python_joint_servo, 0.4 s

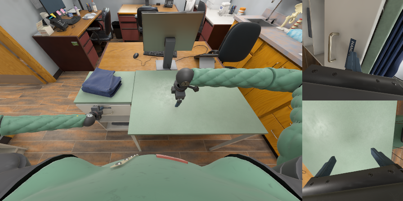R joints 76 54 -94 136 65 -85 -6, 540 -164 973, 14 0 -99, -99 -1 -14, 108. L joints 57 74 -111 118 -25 -49 23, 594 437 745, 81 0 -58, 58 0 81, 0. Torso joints 766. Base. Head 0 54. Camera 132 2 1515, 58 0 -82, 0 -100 0
right.servo_j([1.329, 0.936, -1.635, 2.375, 1.136, -1.477, -0.113])
right.gripper.move(0.108)
left.servo_j([0.986, 1.283, -1.941, 2.065, -0.434, -0.851, 0.409])
left.gripper.move(0.000)
torso.move(0.766)
base.move(0.000, 0.000, 0.000)
head.move(-0.002, 0.949)

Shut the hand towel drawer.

left.servo_j([0.992, 1.274, -1.930, 2.050, -0.430, -0.846, 0.407])
